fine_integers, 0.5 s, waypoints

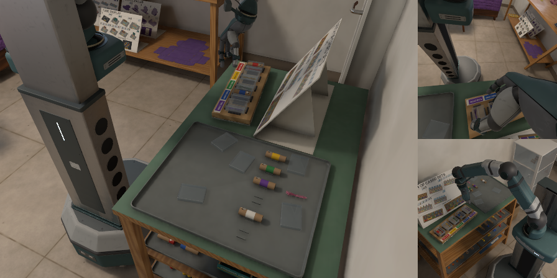R 152 -483 192, -50 -18 -85, 53 71 -46, 45, tips 15 6 124, 15 87 125, 6 44 74. Base. Camera -688 -804 694, 67 31 -68, 42 -91 0
15233,-48272,19196,-9372,-25047,4953,4463,1502,588,12423,1523,8749,12505,631,4354,7413,0,0,0

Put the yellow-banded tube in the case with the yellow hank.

11627,-50343,20088,-16025,-20598,6162,4528,1414,577,12423,1526,8769,12504,633,4358,7381,35,0,3
